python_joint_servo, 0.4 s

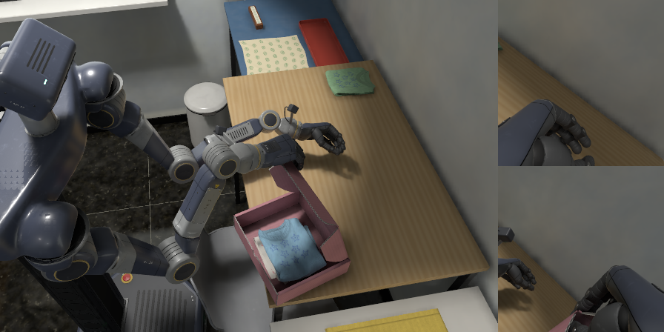R joints -26 46 -10 97 -4 -77 10, 566 89 1120, 44 21 -87, 79 37 49, 0, tips 15 35 122, 19 47 124, 5 48 124, -13 48 121, -28 50 109. L joints 2 37 23 62 41 -39 22, 739 251 966, 62 -71 -32, -74 -67 3, 9, tips 15 -34 124, 21 -59 125, 4 -59 125, -12 -59 122, -27 -62 109. Torso joints 601. Base. Camera 445 -641 1996, 1 63 -78, 100 -3 -1
right.servo_j([-0.448, 0.801, -0.170, 1.691, -0.068, -1.340, 0.176])
right.gripper.move(0.000)
right.move_thumb(0.015, 0.035, 0.122)
right.move_index(0.019, 0.047, 0.124)
right.move_middle(0.005, 0.048, 0.124)
right.move_ring(-0.013, 0.048, 0.121)
right.move_little(-0.028, 0.050, 0.109)
left.servo_j([0.034, 0.652, 0.409, 1.073, 0.713, -0.685, 0.387])
left.gripper.move(0.009)
left.move_thumb(0.015, -0.034, 0.124)
left.move_index(0.021, -0.059, 0.125)
left.move_middle(0.004, -0.059, 0.125)
left.move_ring(-0.012, -0.059, 0.122)
left.move_little(-0.027, -0.062, 0.109)
torso.move(0.601)
base.move(0.000, 0.000, 0.000)

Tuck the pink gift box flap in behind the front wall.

right.servo_j([-0.458, 0.821, -0.172, 1.647, -0.096, -1.324, 0.201])
right.move_thumb(0.017, 0.057, 0.114)
right.move_index(0.020, 0.033, 0.117)
right.move_middle(0.005, 0.041, 0.120)
right.move_ring(-0.012, 0.044, 0.119)
right.move_little(-0.027, 0.048, 0.108)
left.servo_j([0.035, 0.654, 0.408, 1.070, 0.714, -0.684, 0.385])
left.move_thumb(0.016, -0.035, 0.124)
left.move_little(-0.027, -0.061, 0.109)
